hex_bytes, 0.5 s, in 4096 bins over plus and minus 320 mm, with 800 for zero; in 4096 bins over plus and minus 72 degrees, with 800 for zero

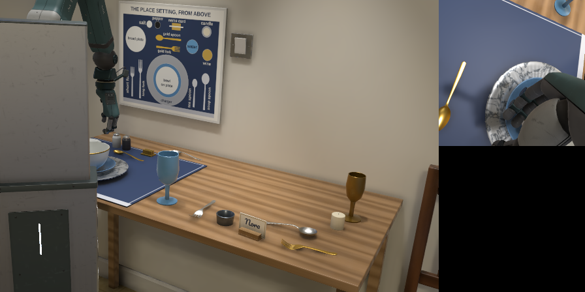R -371 438 1618, -33 81 49, 43 59 -68, 30, tips 15 24 124, 21 69 125, 4 69 126. Base. Camera 583, 2 29 96, 100 -6 0

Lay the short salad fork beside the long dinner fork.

7EAAAE6047E18D198FB05800800800800800800800800800800800800
